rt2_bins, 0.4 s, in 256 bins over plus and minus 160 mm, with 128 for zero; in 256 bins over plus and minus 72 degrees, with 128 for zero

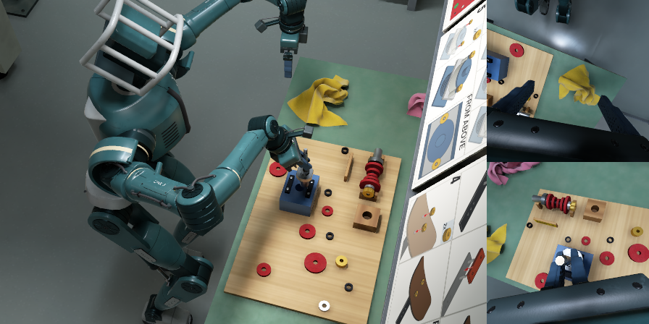R 495 -65 1050, 51 18 -84, 34 -94 1, 12. L 418 239 1131, 0 0 -100, 0 100 0, 110. Base. Camera 558 -1147 2521, -13 58 -80, 99 16 -4

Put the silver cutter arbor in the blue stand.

0 122 130 117 128 128 126 255 128 128 128 128 128 128 0 128 128 128
